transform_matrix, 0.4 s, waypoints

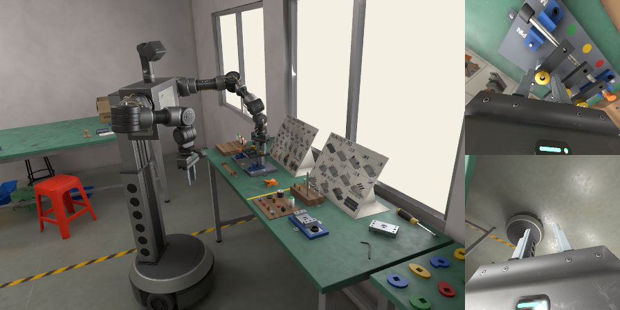R 364 -433 217, 0 0 -100, -17 -98 0, 41. L 610 201 106, 0 0 -100, -85 53 0, 37. Base. Camera 802 -1638 810, -19 91 -36, 98 17 -7
right matrix: 0.985 -0.174 -0.002 0.364 -0.174 -0.985 0.001 -0.433 -0.002 0.000 -1.000 0.217; gripper: 0.041
left matrix: -0.535 -0.845 0.002 0.610 -0.845 0.535 0.000 0.201 -0.001 -0.002 -1.000 0.106; gripper: 0.037
base: 0.000 0.000 0.000

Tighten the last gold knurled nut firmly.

right matrix: 0.985 -0.174 -0.002 0.364 -0.174 -0.985 0.000 -0.433 -0.002 0.000 -1.000 0.217
left matrix: -0.532 -0.847 0.001 0.610 -0.847 0.532 0.000 0.201 0.000 0.000 -1.000 0.105; gripper: 0.033
